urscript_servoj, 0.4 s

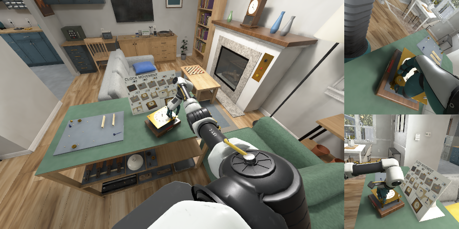R joints 50 28 44 54 -107 -101, 514 -392 99, 0 0 -100, 0 100 0, 29, tips 15 24 124, 24 69 126, 6 69 125, -10 40 66, -22 39 60. Torso joints 444. Base. Head -35 46. Camera 59 -52 698, 57 -40 -72, -58 -81 0
servoj([0.8784, 0.4802, 0.7731, 0.9386, -1.8757, -1.7649])
rq_move(177)
set_thumb([0.015, 0.024, 0.124])
set_index([0.024, 0.069, 0.126])
set_middle([0.006, 0.069, 0.125])
set_ring([-0.010, 0.040, 0.066])
set_little([-0.022, 0.039, 0.060])
set_torso([0.444])
set_base([0.000, 0.000, 0.0000])
set_head([-0.6188, 0.8001])

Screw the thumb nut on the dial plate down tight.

servoj([0.8586, 0.4878, 0.8047, 0.9590, -1.8642, -1.7213])
rq_move(207)
set_thumb([0.015, 0.029, 0.124])
set_index([0.024, 0.062, 0.126])
set_middle([0.006, 0.064, 0.125])
set_little([-0.021, 0.039, 0.060])
set_base([0.000, 0.000, 0.0001])
